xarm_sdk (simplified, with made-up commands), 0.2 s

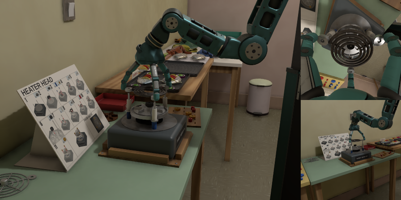R 457 -189 202, 0 0 -100, -76 65 0, 148, tips 0 -93 147, 80 46 147, -80 46 148. Base. Camera 908 832 517, -39 -87 -30, -91 40 1
arm.set_servo_cartesian([456.5, -188.8, 202.3, 179.9, 0.0, -130.7])
arm.set_gripper_position(850)
arm.move_thumb(0.0, -93.0, 146.9)
arm.move_index(79.9, 46.1, 147.4)
arm.move_middle(-79.7, 46.0, 147.8)
base.move(0.0, 0.0, 0.0)

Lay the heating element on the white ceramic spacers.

arm.set_servo_cartesian([456.6, -188.9, 187.5, 179.9, 0.0, -130.8])
arm.move_thumb(1.0, -84.0, 150.2)
arm.move_index(64.0, 37.2, 154.0)
arm.move_middle(-63.7, 39.0, 153.8)
base.move(0.1, 0.0, 0.0)
